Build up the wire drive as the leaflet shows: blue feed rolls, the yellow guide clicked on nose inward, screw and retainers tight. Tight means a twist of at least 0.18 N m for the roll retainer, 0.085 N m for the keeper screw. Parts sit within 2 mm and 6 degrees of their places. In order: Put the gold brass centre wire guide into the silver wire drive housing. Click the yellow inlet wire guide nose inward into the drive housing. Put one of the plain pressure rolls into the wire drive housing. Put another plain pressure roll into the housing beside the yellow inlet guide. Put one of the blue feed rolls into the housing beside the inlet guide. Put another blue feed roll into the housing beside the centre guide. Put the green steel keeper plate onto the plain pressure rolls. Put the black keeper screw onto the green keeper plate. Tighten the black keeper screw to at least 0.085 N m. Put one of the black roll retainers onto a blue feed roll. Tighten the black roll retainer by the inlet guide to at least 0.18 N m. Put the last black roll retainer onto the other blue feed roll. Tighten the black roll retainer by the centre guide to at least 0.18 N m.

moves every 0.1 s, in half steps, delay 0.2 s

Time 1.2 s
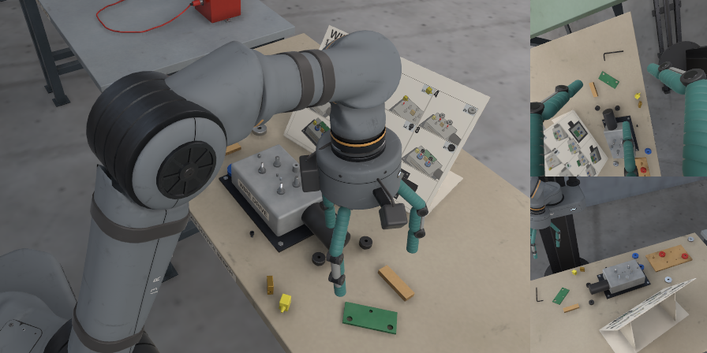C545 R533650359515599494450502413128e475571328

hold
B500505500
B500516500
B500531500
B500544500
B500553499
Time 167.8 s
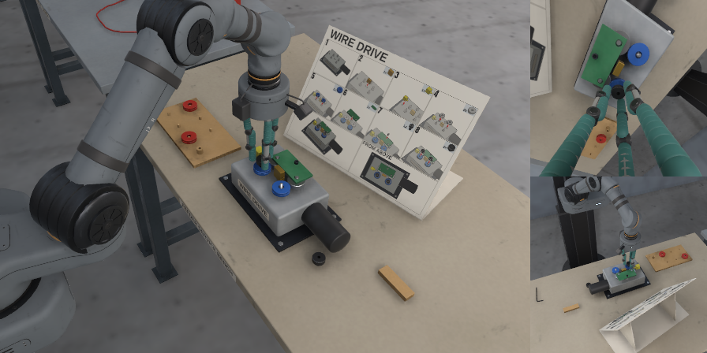C545 R499693458500600500524500403028e467593415

hold
hold
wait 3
R500500500500546500500
R500500500500592500500
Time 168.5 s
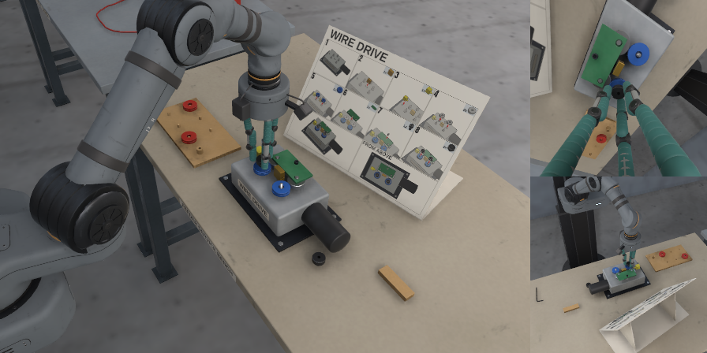C545 R499693458500600500524500403026e467593416

R500500500500606500500
R500500500500606500500
R500500500500608500500
R500500500500608500500
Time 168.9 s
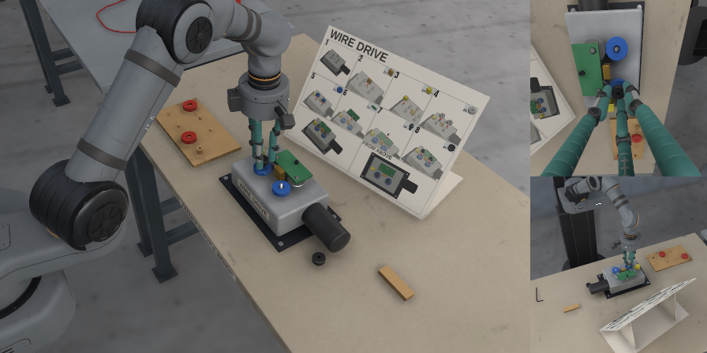C545 R499693458500600500452500412026e467593416

R500500500500606500500
R500500500500606500500e502502500
R500500500498606500500
R500500498500608500500
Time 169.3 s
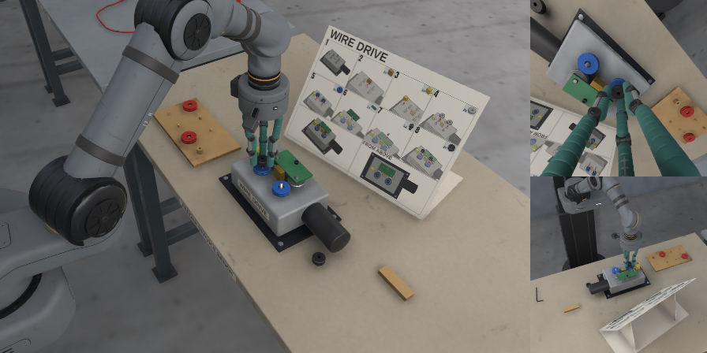C545 R499693458500600500403500475026e466592417

R500500498500608500500
R500500498498608500500
R500500498498608500500
R500500498500608500500
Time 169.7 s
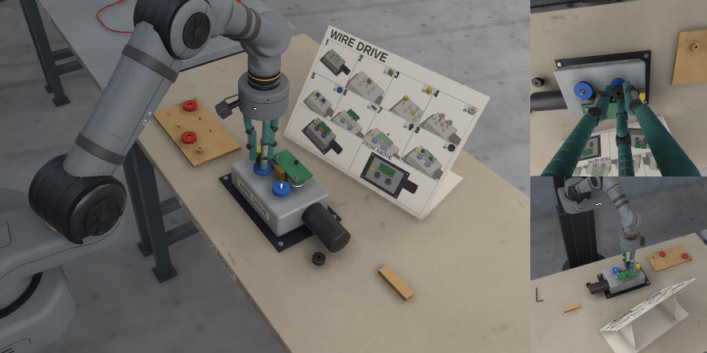C545 R499693458500600500415500553026e466592418

R500500498500608500500
R500500498498608500500
R500500498498608500500
R500500498500608500500
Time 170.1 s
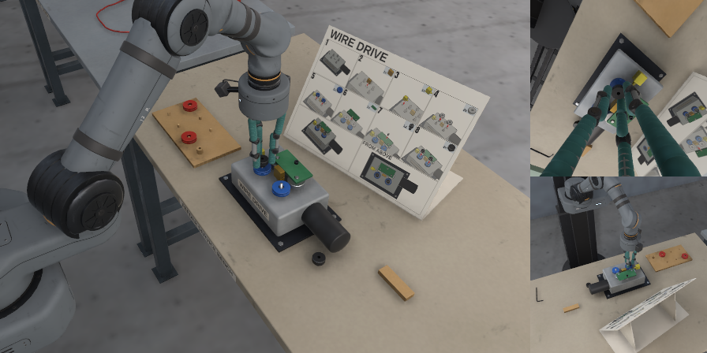C545 R499693458500600500481500598026e465591419

R500500498500608500500
R500500498498606500500
R500500498498606500500
R500500498500608500500
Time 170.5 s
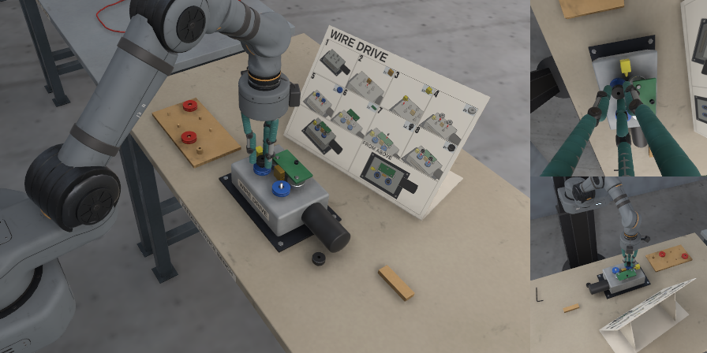C545 R499693458500600500558500581026e464590420

R500500498500608500500
R500500498498608500500
R500500500498606500500
R500500500500606500500
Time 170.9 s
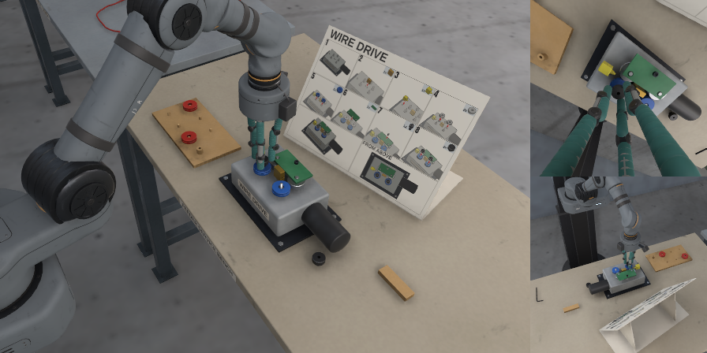C545 R499693458500600501597500523026e463590421

R500500500500608500500
R500500500498600500500
R500500500498564500500
hold
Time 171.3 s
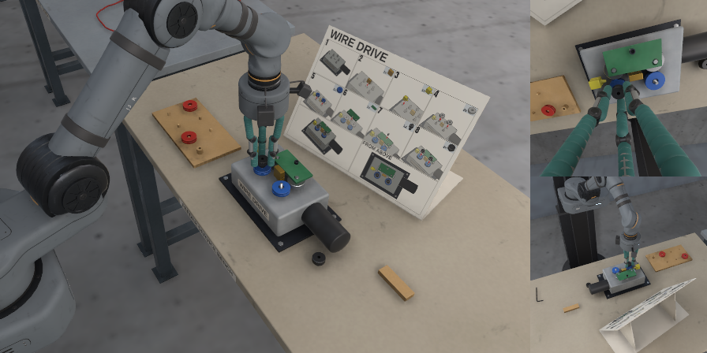C545 R499693458500600501579500439026e462590423

hold
hold
R500500500500500500515
R500500500500500500507
hold
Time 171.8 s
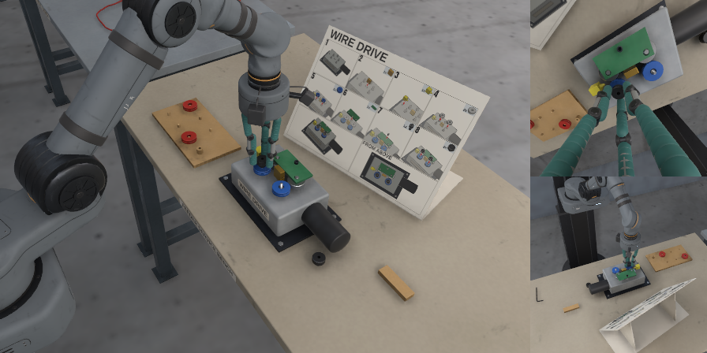C545 R499693458500600500573500431026e461590423

hold
R498500500500476500500
R498500500500432500500
R500500498500402500500
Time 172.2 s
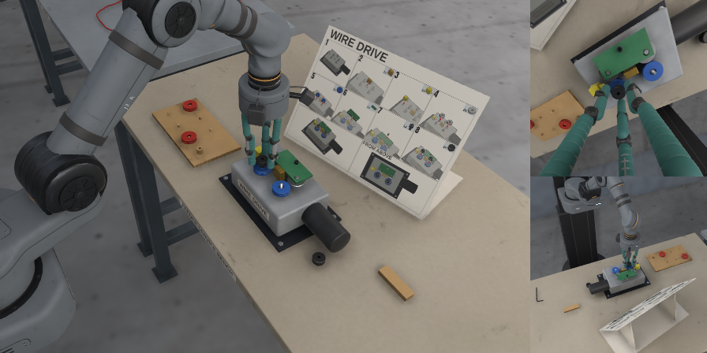C545 R499693458500600500574500433033e461590423

R502500500500394502500
R502500500500394502500
R500500500500392500500
R498500500502392500500
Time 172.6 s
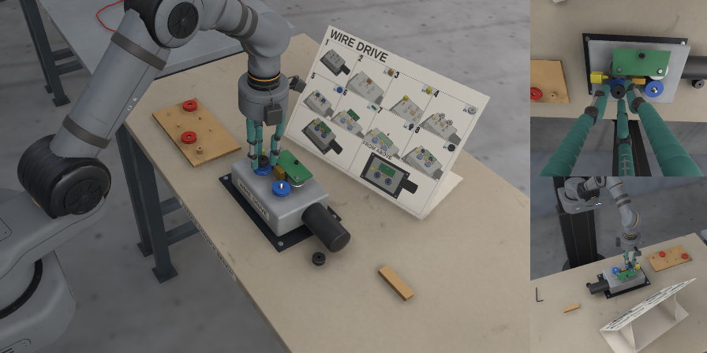C545 R499693458500600500600500498033e463590422

R498500500502392500500
R500500500500394500500
R502500500500394502500
R500500500500394502500
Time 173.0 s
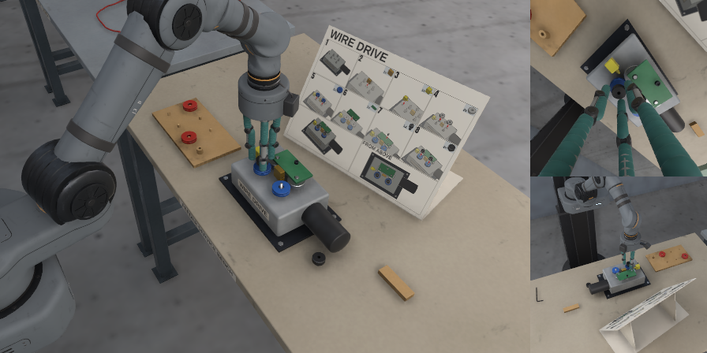C545 R499693458500600500576500565033e463590421

R500500500502392500500
R500498500502392500500
R500498500500394502500
R500500500500394502500
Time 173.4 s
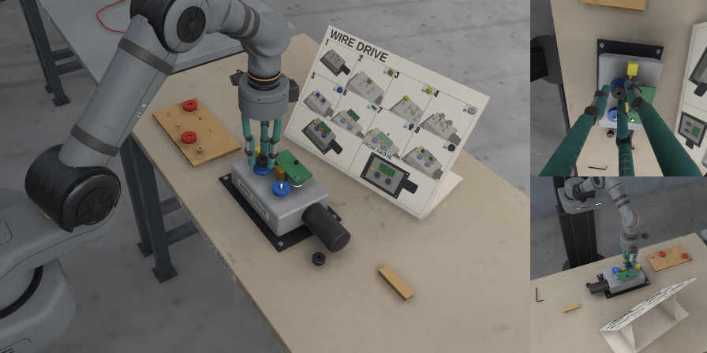C545 R499693458500600500505500600033e465591420

R502502500500392500500
R500500500502392500500
R500500500500392500500
R500500500500392500500
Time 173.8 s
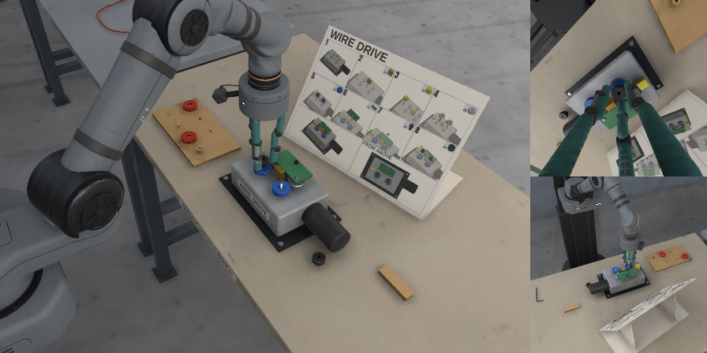C545 R499693458500600500424500565033e466591418

R500500500500392502500
R500500498500394502500
R500500500500394500500
R500500500502392500500
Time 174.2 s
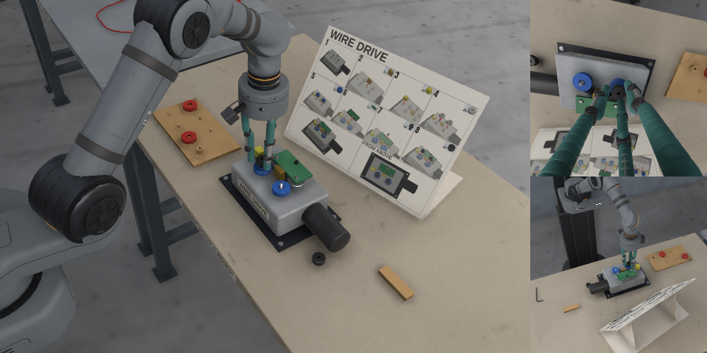C545 R499693458500600500401500489033e466592417

R500500500500392500500
R502500500500394500500
R500500500500394500500
R500500500500392500500
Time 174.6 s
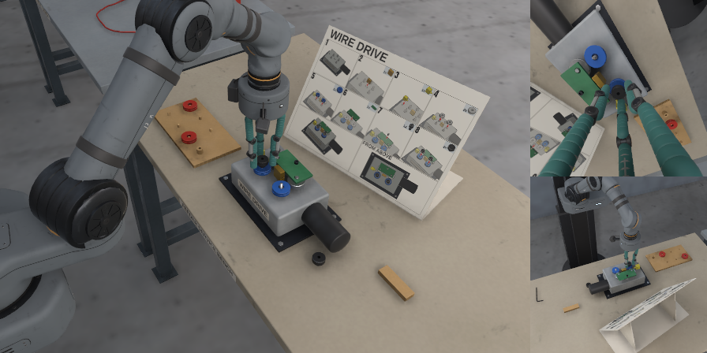C545 R499693458500600500440500420033e467593416

R500500500500392500500
R500500500500418502500
R500500500500462502500
R500500500500490500500
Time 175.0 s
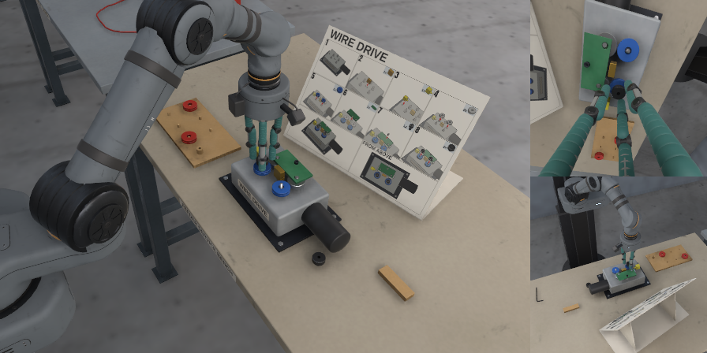C545 R499693458500600500515500401033e467593416

hold
R500500500500500500484
hold
hold
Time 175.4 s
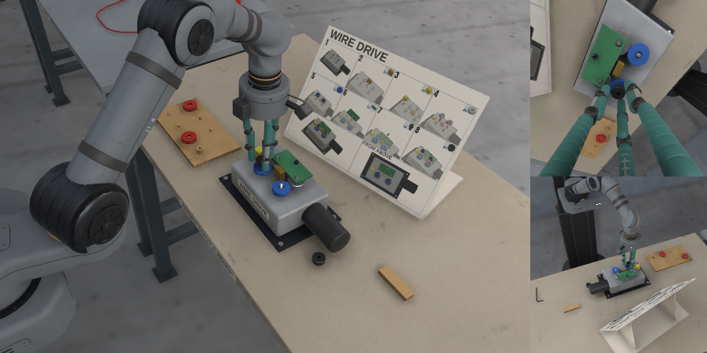C545 R499693458500600500524500403033e467594416

hold
hold
hold
hold
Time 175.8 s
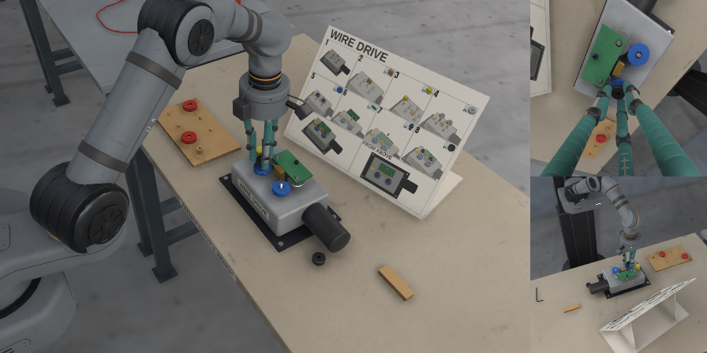C545 R499693458499600500524500403027e467594416

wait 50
R500500500500546500500
R500500500500592500500
R500500500500606498500
R500500500500606498500
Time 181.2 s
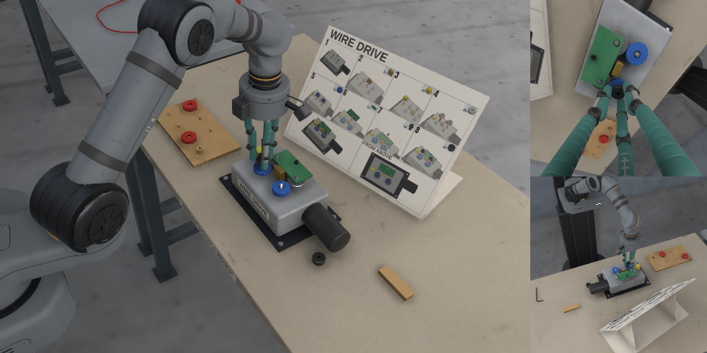C545 R499693458499600500500500400026e467593416

R500500500500608500500
R500500500500610502500e502502500
R500500500500608500500
R500500500500606500500
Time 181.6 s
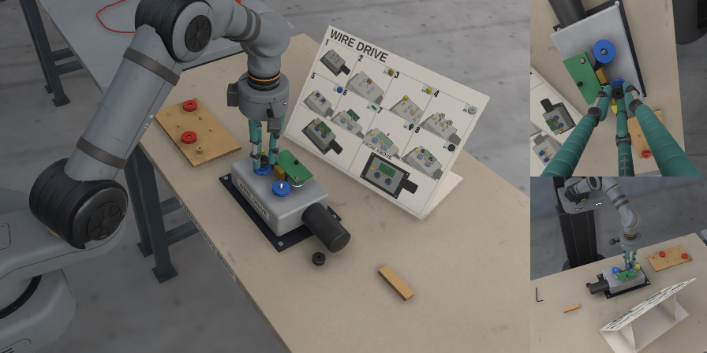C545 R499693458500600500427500431026e467593416

R500500500500606500500
R500500498500608500500
R502500498500608500500
R500500498500608502500
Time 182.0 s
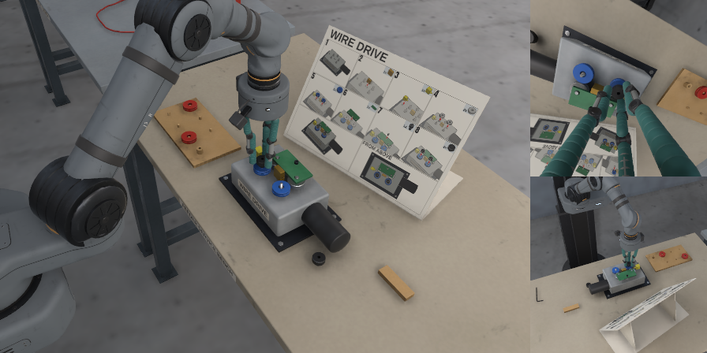C545 R499693458500600500400500505026e466592417

R500500498500608500500
R500500498498608500500
R500500498498608500500
R500500498500608500500
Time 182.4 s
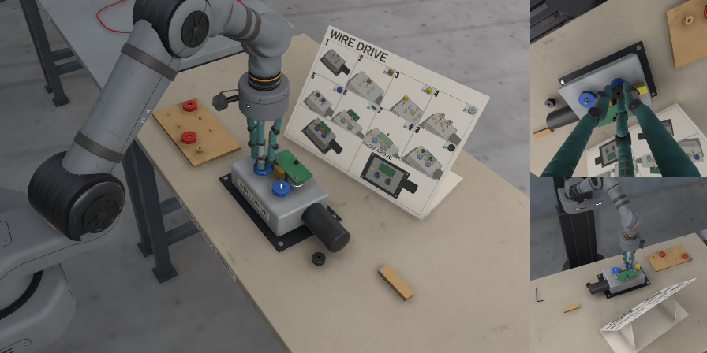C545 R499693458500600501436499577026e465591418

R500500498500608500500
R500500498498608500500
R500500498498608500500
R500500498500608500500
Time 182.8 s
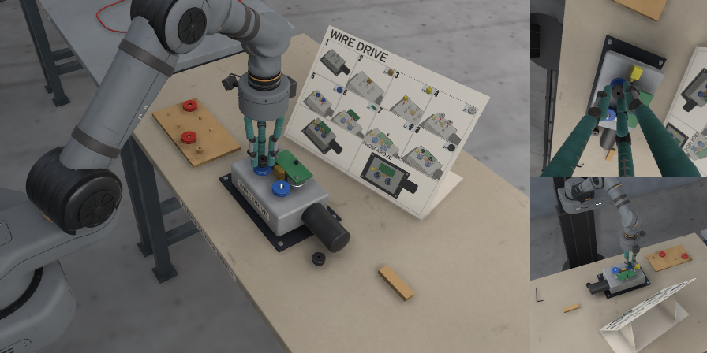C545 R499693458500600501502499600026e465591419

R500500498500606500500
R500500498498606500500
R500500498498608500500
R500500498498608500500e500500502
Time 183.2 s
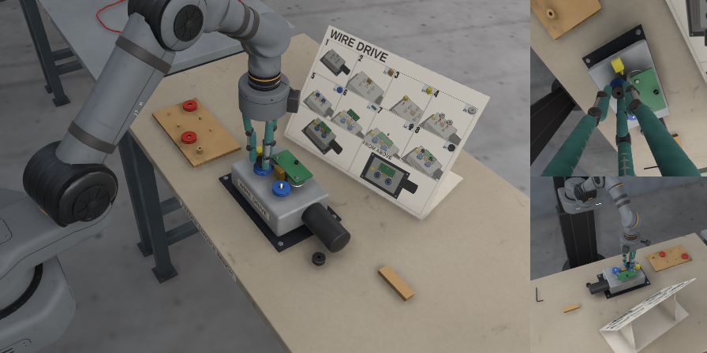C545 R499693458500600501580500560026e463590421

R500500498498608500500
R500500498500608500500
R500500498498608500500
R500500500498600500500
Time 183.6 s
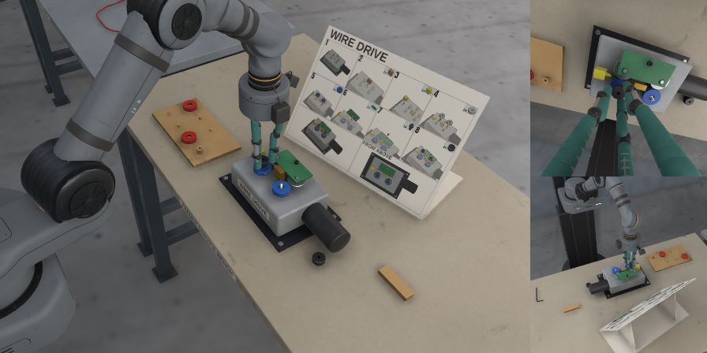C545 R499693458500600501600500493026e463590421

R500498500500562500500
R500498500500522500500
hold
hold
